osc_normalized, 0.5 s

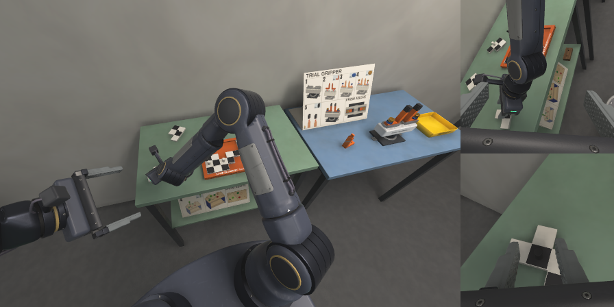R 571 69 866, 69 29 -66, 39 -92 0, 40. L 333 115 1115, 36 -72 -59, -90 -9 -43, 110. Camera 41 -29 1528, 57 -25 -78, -40 -92 0

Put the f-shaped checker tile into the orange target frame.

[0.064, 0.023, -0.205, 0.010, -0.002, 0.001, 0.48, 0.000, 0.000, 0.000, 0.000, 0.000, 0.000, -1.00]
